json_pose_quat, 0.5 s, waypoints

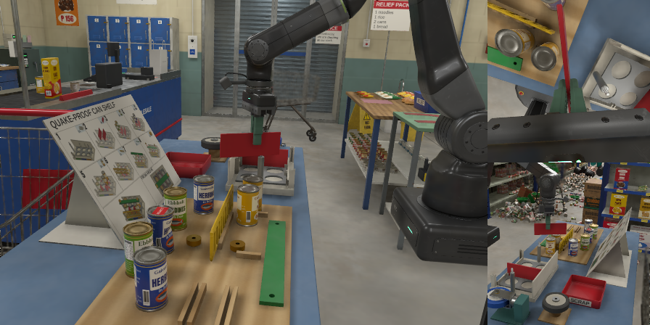R 549 -62 183, 1 0 -100, 44 -90 0, 4. Base. Camera 487 913 419, 9 -95 -29, -99 -11 4
{"arm": {"position": [0.549, -0.062, 0.183], "rotation": [0.001, -0.974, -0.225, -0.003], "gripper": 0.004}, "base": [0.000, 0.000, 0.000]}

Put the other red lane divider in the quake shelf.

{"arm": {"position": [0.528, -0.224, 0.186], "rotation": [0.002, -1.000, -0.028, -0.002], "gripper": 0.000}}
